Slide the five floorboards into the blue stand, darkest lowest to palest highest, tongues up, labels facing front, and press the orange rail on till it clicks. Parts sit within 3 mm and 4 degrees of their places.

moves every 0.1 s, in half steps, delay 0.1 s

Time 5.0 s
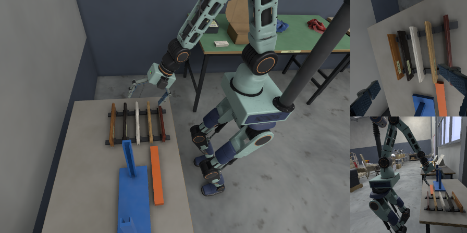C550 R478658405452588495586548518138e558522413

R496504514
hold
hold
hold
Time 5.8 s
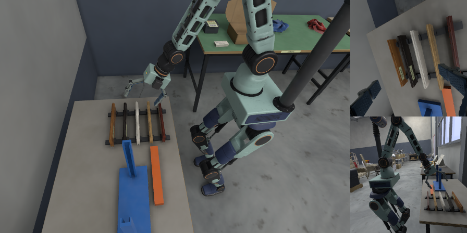C550 R472663409454589496588546513133e550526415

R452540493501500470460
R453542491502500468460
R457538493501500470460
R457540493501500470465
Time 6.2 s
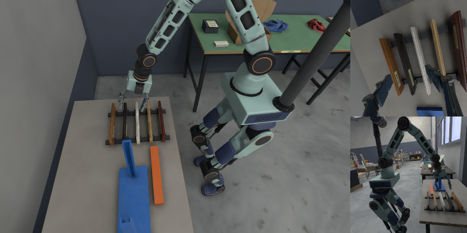C550 R462672407476597498596524513079e534537422

R461550495502500472500
R465560494501500474500
R478566496501500485500
R491570500
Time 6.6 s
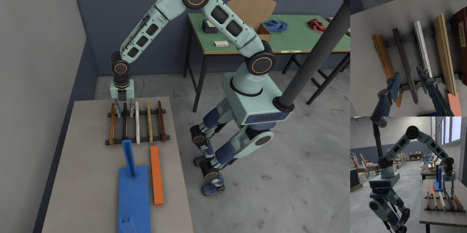C550 R453683405499600499599501513044e518555423

R500560500
R500546500e487524490
R500524500
hold
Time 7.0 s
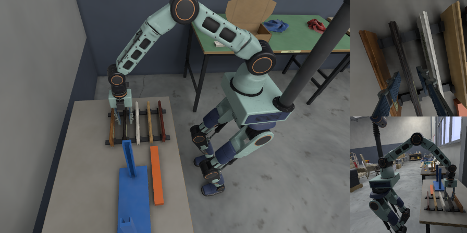C550 R452697405501600499599499513044e513565422

R500500500
R500500500500500500460
R500500500500500500460
R500500500500500500460
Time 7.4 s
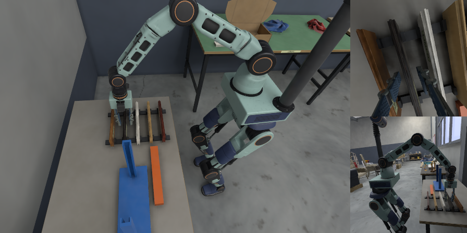C550 R452697405500600499599500513043e512565421

R500500500500500500464
hold
hold
hold
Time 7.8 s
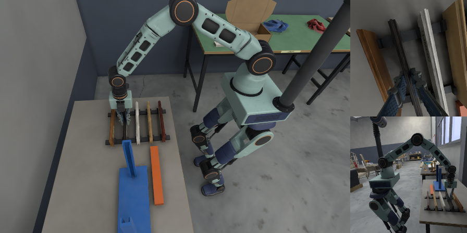C550 R452697405500600499599500513013e512565421

hold
hold
hold
R500470500
R500436500
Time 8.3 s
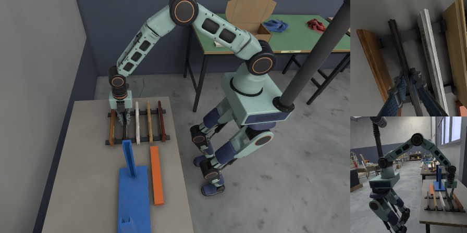C550 R452697405500600499599500514013e512565421

R503402495501500503500
R505390485499500506500
R505386471498500523500
R509396462494500541500
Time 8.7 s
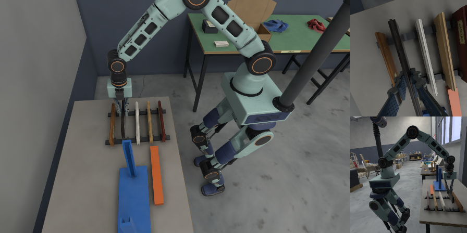C550 R453676403494600499599506513013e520552422

R511400450490500553500
R512404442488500554500
R517408433486500544500
R519404427485498535500
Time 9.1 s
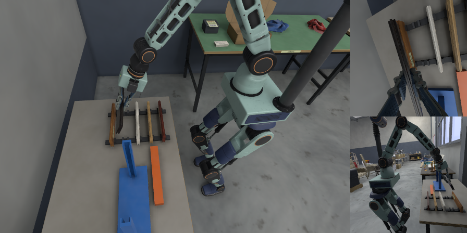C550 R456654391457590491589544511013e542531417

R519404427487498518500
R519408423489496504500
R518416420490496498500
R522424411490496498500
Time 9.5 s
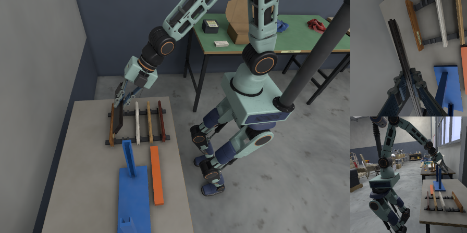C550 R460634375447583482583555508013e560522414

R526436399488496497500
R525452392486496496500
R525468388486496496500
R526482389488496497500
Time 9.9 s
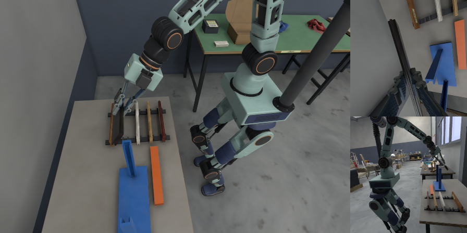C550 R466621353450583474585553505013e566520412

R522494407490496498500
R516500430492496498500
R507502466494498499500
R502500490
